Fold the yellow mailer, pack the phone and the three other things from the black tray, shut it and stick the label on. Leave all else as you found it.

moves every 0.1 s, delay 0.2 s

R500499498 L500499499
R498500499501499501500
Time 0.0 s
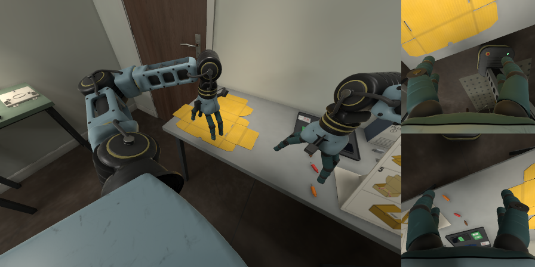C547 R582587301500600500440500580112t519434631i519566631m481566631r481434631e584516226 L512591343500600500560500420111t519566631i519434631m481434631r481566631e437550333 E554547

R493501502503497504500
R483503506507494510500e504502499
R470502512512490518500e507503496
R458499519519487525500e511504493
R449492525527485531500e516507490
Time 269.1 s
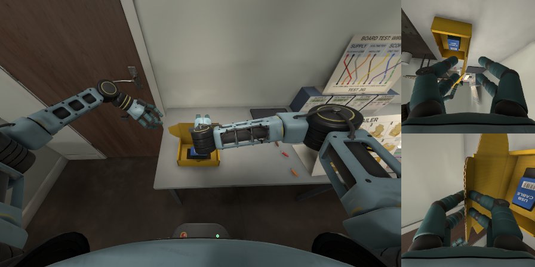C552 R509613348499551586501586449000t519495630i519507629m481507629r481494630e582564299 L456614355564577508483504598034t519525631i519475631m481475631r481525631e398563279 E500552

R501523499523500500500
R501521500522500500500i500469478m500469478r500527482
R501516500515500500500
Rt500520489i500468477r500526483
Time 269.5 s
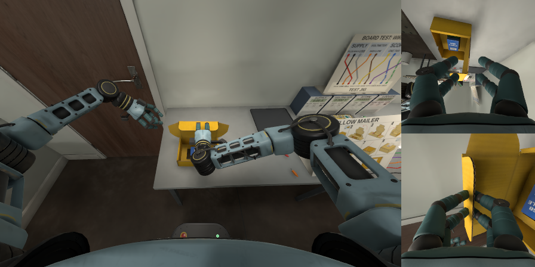C552 R509619348499526596501596474000t519496629i519509630m481509631r481496629e577572298 L456614355564577508483504598034t519525631i519475631m481475631r481525631e398563278 E500552

Ri500468478m500469478
R501504500498500500500
R501499500492500500500
R501494500485500500500i500467477m500468478r500525484
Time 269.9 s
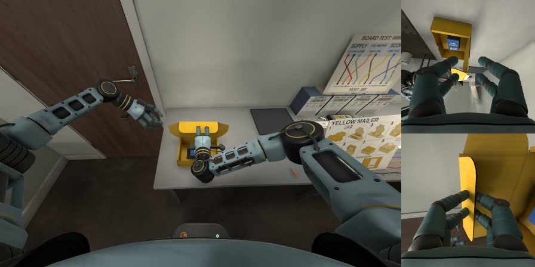C552 R509621348499516599500599484000t519496629i519509631m481509631r481496629e575574297 L456614355564577508483504598034t519525631i519475631m481475631r481525631e398563278 E500552

R501489499480500500500
R501487499479500500500
R501485501479499500500i500467476m500467476
R501485503479500500500
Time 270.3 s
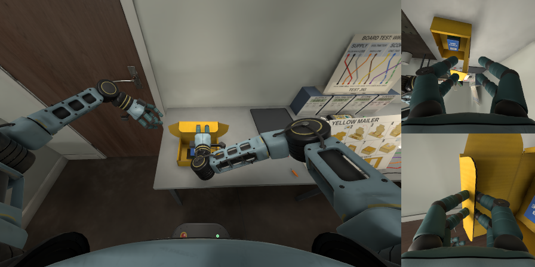C552 R509618347500533594501594467000t519496629i519509631m481509631r481496629e579569298 L456614355564577508483504598034t519525631i519475631m481475631r481525631e398563278 E500552

R501484504479500501500e510479502
R501485504480500501500
R501489503486500501500
hold
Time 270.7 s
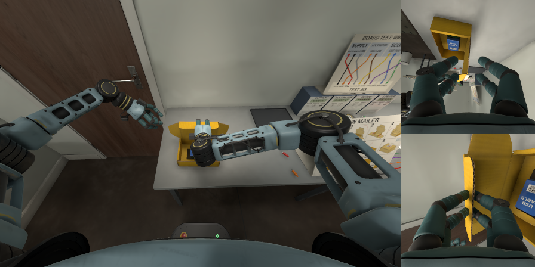C552 R509614348500554584501584446000t519496630i519509630m481508630r481496629e582563298 L456614354564577508483504598034t519525631i519475631m481475631r481525631e398563277 E500552

hold
hold
hold
R501499499
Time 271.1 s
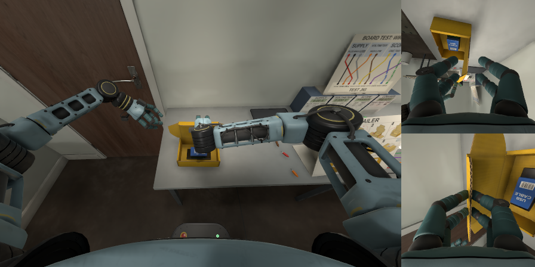C552 R509613348500560580501580440000t519496630i519508630m481508630r481495629e583561298 L456614354564577508483504598034t519525631i519475631m481475631r481525631e398563277 E500552

Rt500519490i500469478m500469478r500524486
Rt500509496i500484491m500484491r500512494
R501499498t500499500i500501500m500501500r500499500
R501498497t500498500i500503500m500503500r500498500
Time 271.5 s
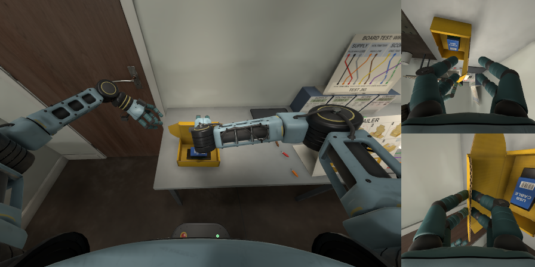C552 R509613348500560580501580440000t519496630i519508630m481508630r481495629e583561298 L456614354564577508483504598034t519525631i519475631m481475631r481525631e398563277 E500552

R501498497t500496500i500504500m500504500r500496500
R501493491t500486500i500511500m500511500r500488500
R503486481t500480500i500517500m500517500r500481501
R514483474t500484500i500512500m500512500r500485501
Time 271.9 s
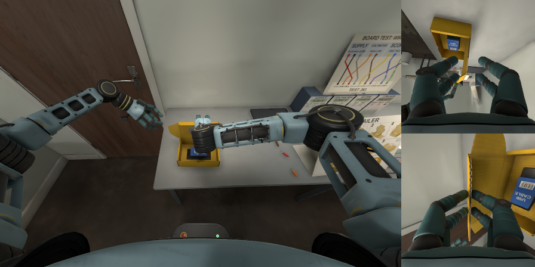C552 R509612348499560580500580440004t519492630i519512630m481512630r481492630e583561298 L456614354564577508483504598034t519525631i519475631m481475631r481525631e398563277 E500552

R532485473t500492500i500507500m500507500r500490501
R550490478
R563495483
R565500492494498503500
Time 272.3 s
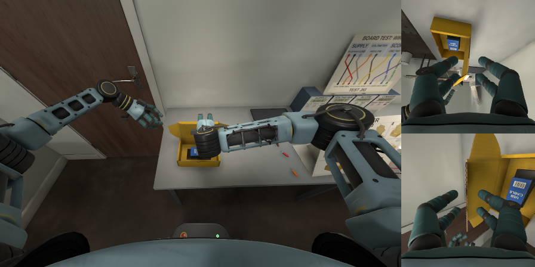C552 R517607339499560580501580440035t519475631i519525631m481525631r481476631e593559295 L456614354564577508483504598034t519525631i519475631m481475631r481525631e398563277 E500552

R560504503485495509500
R549506514476492515500
R537506522471490520500
R527505527468489522500
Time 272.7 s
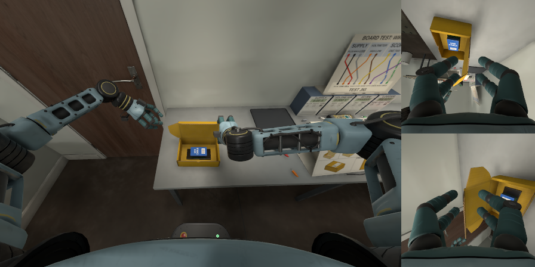C552 R535608339493567574499574433035t519475631i519526631m481525631r481475631e614555281 L456614354564577508483504598034t519525631i519475631m481475631r481525631e398563277 E500552

R522504530468489523500
R520504532468489524500
R519504533468490524500
R519505532468489524500
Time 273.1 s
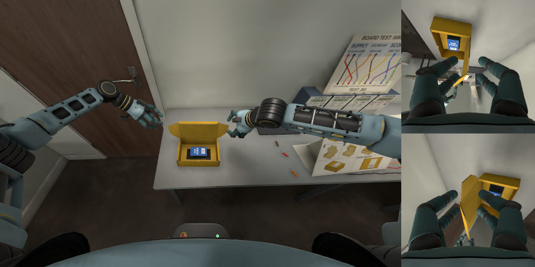C552 R544611347468585543495543410035t519475631i519526631m481525631r481475631e620553275 L456614354564577508483504598034t519525631i519475631m481475631r481525631e398563277 E500552

R518506531469489524500
R513505523475491520500
R506502513486495513500
hold
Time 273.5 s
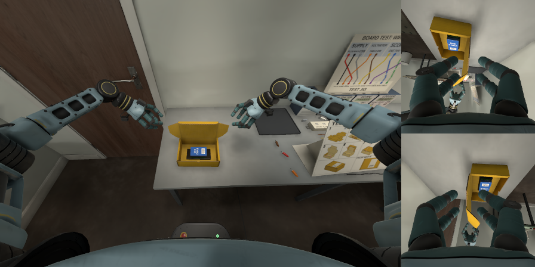C552 R550614357442582504500505400035t519475631i519526631m481525631r481475631e609559286 L456614354563577508483504598034t519525631i519475631m481475631r481525631e398563277 E500552

hold
R501499497500500500500
hold
hold
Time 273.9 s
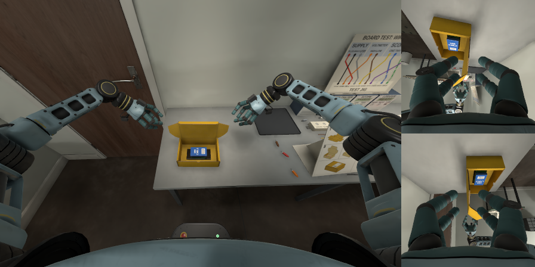C552 R550614359436577496503497400035t519475631i519526631m481525631r481475631e606560287 L456614354564577508483504598034t519525631i519475631m481475631r481525631e398562277 E500552

R494507499501500500500t500504500i500496500m500496500r500505500 L506506500501500500500t500495500i500505500m500506500r500494500
R489513498 L511512500502500500500e505502505
R485517497502501500500t500504500m500496500r500505500 L516517500t500495500i500505500m500506500
R485519498502501500500t500504500i500496500m500496500r500505500 L516518501503499500500t500495500i500505500m500506500r500494500
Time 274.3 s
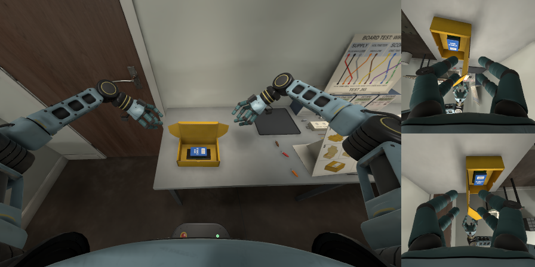C552 R549616359436577496503497400030t519477631i519523631m481523631r481478631e605561288 L458616354564577508483504598028t519522631i519478631m481478631r481522631e398563277 E500552

R485519498503501500500t500504500i500496500m500496500r500505500 L516519501t500495500i500505500m500506500r500494500
R484519498t500504500m500496500r500505500e493507502 L516519500503499500500t500495500i500505500m500506500r500494500
R484519498503501500500t500504500i500496500m500496500r500505500e493506503 L517519500503499500500t500495500i500505500m500506500r500494500
R484519498t500504501i500496501m500496501r500505500 L516518500503499500500t500495500i500505500m500506500r500494500
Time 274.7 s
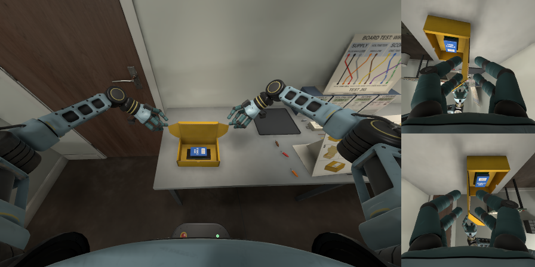C552 R544622359436577498502500400021t519482631i519519631m481519631r481483631e604564288 L463622355564576511482501598016t519516631i519483631m481485631r481515631e400565279 E500552

R484519498502501500500t500504500m500496500r500505500 L517518501503498500500t500495500i500505500m500506500r500494500
R485518497502501500500t500504500i500496500m500496500r500505500 L516517501t500495500i500505500m500506500r500494500
R489512498t500505500i500495500m500495500r500505500 L511513500502499500500t500495500i500505500m500506500r500494500
R495506498t500505500i500495500m500495500r500505500 Lt500495500i500505500r500497500
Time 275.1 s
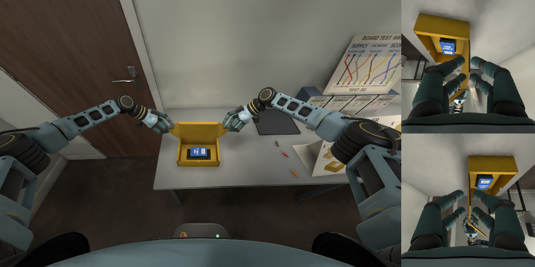C552 R539629358436577500502502400014t519486631i519516631m481515631r481488631e601567289 L468628356563576513481498598007t518511631i519488631m481490631r481510631e403568280 E500552

Rt500505500i500495500m500495500r500505500 Lt500501500i500505500m500501499r500500499
Rt500505500i500495500m500495500r500505500 Lt500497499i500505498m500508497r500492497
Rt500505500i500495500m500495500r500501500 Lt500489494i500516491m500519490r500480490
Rt500501500i500498499m500498499r500502499 Lt500481489i500525484m500528482r500470482
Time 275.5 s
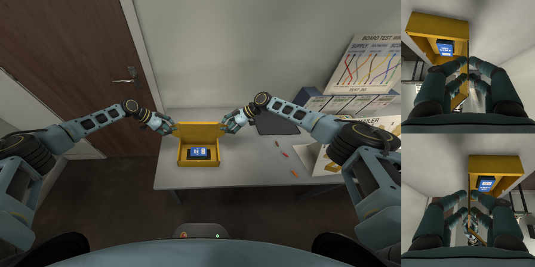C552 R537631358436577501501503400002t519492631i519510631m481510631r481493632e601568289 L470631356563576515481497598000t518509631i519492631m481492632r481509632e403569281 E500552

Rt500507496i500487494m500487494r500514493 Lt500479488i500528481m500531479r500468478
Rt500514491i500476486m500476486r500525485 Lt500481489i500527482
Rt500519488i500470480m500470480r500531479 Lr500469479
Ri500471481m500471481
Rt500517490r500529480
Ri500472482
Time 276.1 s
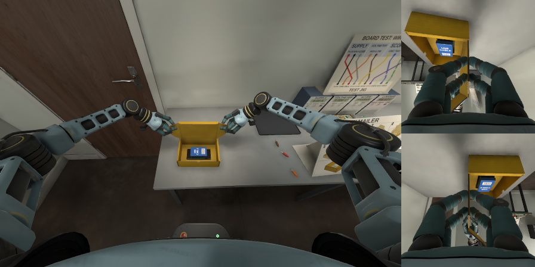C552 R537631358436577501501503400000t519495630i519508630m481508631r481495631e601568289 L470631356564576515481497598000t518507630i519494630m481494631r481506631e403569280 E500552

R501499498500504500500 L500499497500496501500
R500499495500512500500 L501499495500488501500
R500499492500519500500 L502500492500481500500
R499499489501523500500e524489486 L503500491500478499500
R499499489501524501500 L504500490500477499500e487489490
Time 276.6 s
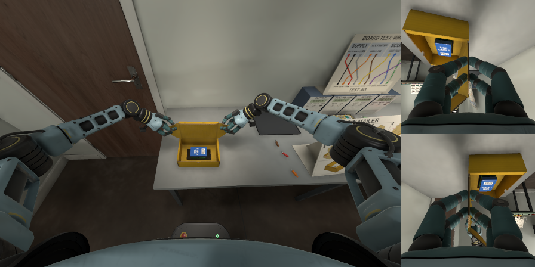C552 R537631358436577508490503401000t519495630i519508630m481508631r481495631e605567287 L470631355561576521470497595000t518507630i519494630m481494631r481506631e401568278 E500552

R498499490500524501500 L504500491500477499500
R497499490500524501500 L505500491500476499500
R496499491500524501500 L505500491500476499500
R495499490500524501500 L506500491500477499500
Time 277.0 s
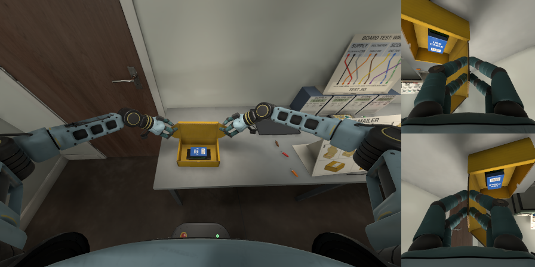C552 R536631355441576526463503407000t519494630i519507630m481508631r481495631e611562283 L471631353554575538446497584000t518507630i519494630m481494631r481506631e396564275 E500552

R495500491500524501500 L506500492500477499500
R494500490500524501500 L507500492500477499500
R493500491500525502500 L507500493501476499500
R493500491500525502500 L508501493501476499500
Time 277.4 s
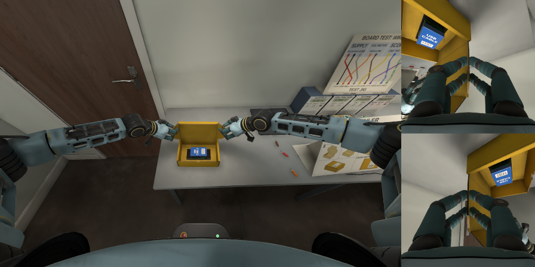C552 R535631353450576542439503421000t519494630i519507630m481508631r481495631e613557282 L473631351543575551425497567000t518507630i519494630m481494631r481506631e396565274 E500552

R492500492501525502500 L508501493502476498500
R492500493502525501500 L509501494502476498500
R491500494502525501500 L509501494503476498500
R491500494503525502500 L509501495503476498500e518517511
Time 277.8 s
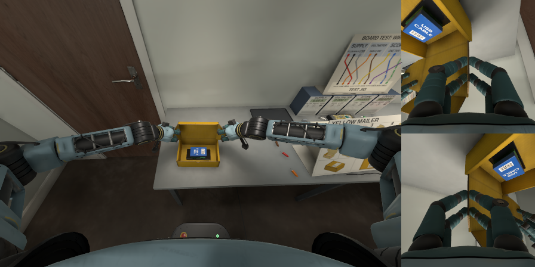C552 R533631350464574557417503444000t519494630i519507630m481508630r481495631e613562281 L475631349526573563409498540000t518507630i519494630m481494631r481506631e398570275 E500552

R491500494503525502500 L509501495503476498500e520517512
R491501494503525502500 L509501495503476498500e522517513
R490501495503525502500 L509502495503476498500e525518513
R491501495503524502500 L509502494505478498500
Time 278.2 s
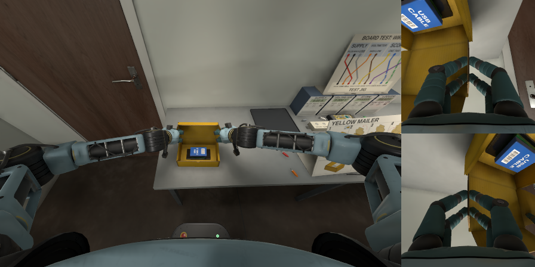C552 R531631349481572567405502470000t519494630i519507630m481508631r481495631e609568283 L478631348509571570401499514000t518507630i519494630m481494631r481506631e403576278 E500552

R491501495503524502500 L508504492508481498500
R491501495504523502500 L506507489512486498500
R492502494506522502500 L503510485517492498500
R494505490510517502500 L501513482521497499500
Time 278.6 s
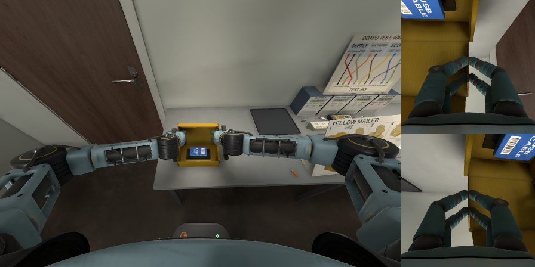C552 R528632347498569573400500497000t519494630i519507630m481508630r481495630e601575286 L480632346495563577400501493000t518506630i519494630m481494631r481506631e410582280 E500552

R496509485516510501500 L500516482523499500500
R499512482520504501500 L501519482524500500500
R500514482522501500500e493520492 L501520483524500501500
R500516483522500500500e491521492 L501522485524500500500
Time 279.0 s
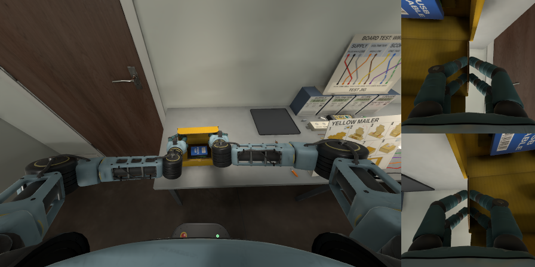C552 R527634344506556583400498508000t519494630i519507630m481508630r481495630e596582286 L480636341494544589400504492000t518506630i519494630m481494631r481506631e412589277 E500552

R500517484523500500500e487522493 L500523486524500500500
R499518485523500500500 L500520489520500500500
R499519486523500500500 L500514493513500501500
R499516488518500500500
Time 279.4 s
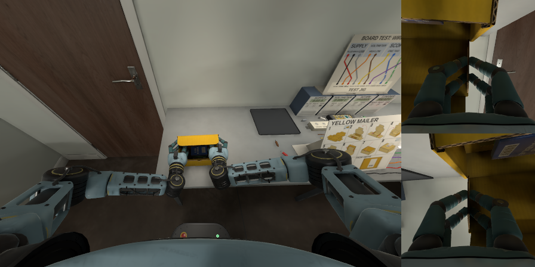C552 R527639340506530595400495507000t519494630i519507630m481507630r481495630e592589284 L480641337495519598400506493000t518506630i519494630m481494631r481506631e416596273 E500552

hold
R499503496504500500500
hold
hold
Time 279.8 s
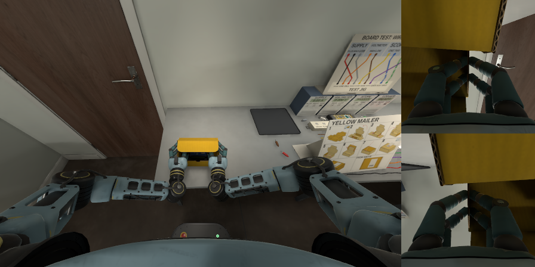C552 R527642337505514599400494506000t519495630i519507630m481507630r481495631e589594281 L480643336495513599400506494000t518506630i519494630m481494631r481506631e417598272 E500552

hold
R500501498t500509496i500486493m500484492r500516492
R500500497t500501500i500501500m500500499r500499500
Rt500498500i500502500m500502500r500498500
R500500494t500496500i500504500m500504500r500496500 Lt500482491m500531479
R500499485t500489500i500510500m500510500r500489499
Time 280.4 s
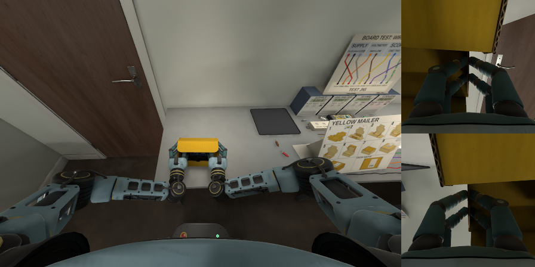C552 R527642336505514599400494506000t518493631i519509631m481509631r481492631e589594281 L480643336495513599400506494000t518506630i519494630m481494631r481506631e417598272 E500552

R500496474500500499500t500477499i500522500m500523500r500474498
R506494466498498498500t500469498i500525500m500525500r500471499e511499495
R515492466497496496500t500475499i500520500r500479500e521491495
R531489472493492493500t500490500m500511500r500490500e541476495
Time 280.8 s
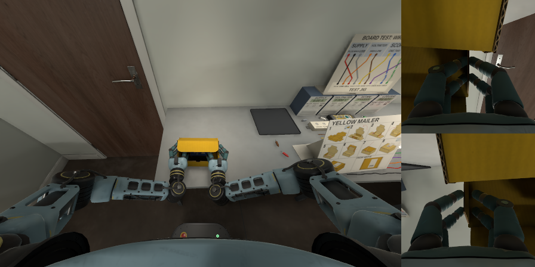C552 R527642331505514599400494506029t518477631i519522631m481522631r481478631e590595280 L480642336495514599400506494000t518507630i519494630m481494631r481506631e417598272 E500552

R543485481490487490500t500500501e557460491
R541474492484481484500t500504501e567441488 Li500526483r500468478
R531462501479476480500e568432477
R516452507476472477500
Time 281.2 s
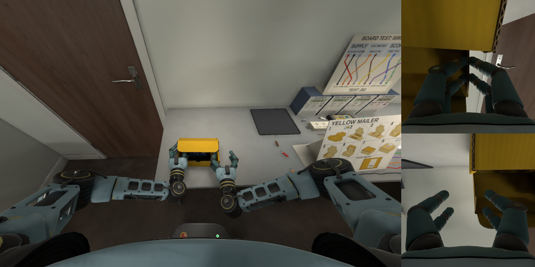C552 R537639322496523597400503495060t518461630i519537631m481537631r481463631e607584277 L480643336494514599400506494000t518507630i519494630m481494631r481506631e417598272 E500552

R505448510475470477500
R495450511475468477500
R487455512474468477500
R474467514474468478500
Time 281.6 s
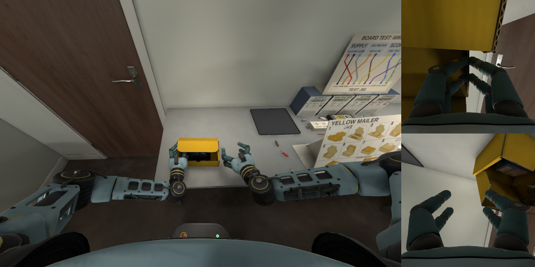C552 R542623325476556579414524456058t518463631i519537631m481537631r481463631e623560270 L480643336494514599400506494000t518507630i519494630m481494631r481506631e417598273 E500552

R463478516474468477500
R454487517474469477500
R450491518474469476500
R448492518474470477500
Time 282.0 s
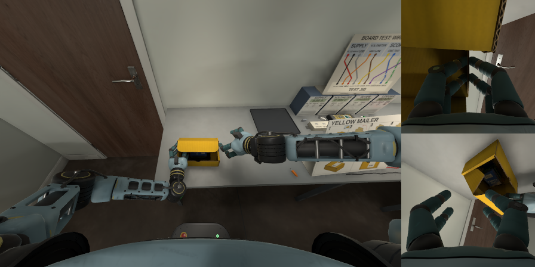C552 R532616329472583548444526421058t518463631i519537631m481537631r481463631e614541280 L480643336494514599400506493000t518507630i519494630m481494631r481506631e417598272 E500552

R447493517474469477500
R447495515474469477500
R449498512475470479500
R461505507482479486500
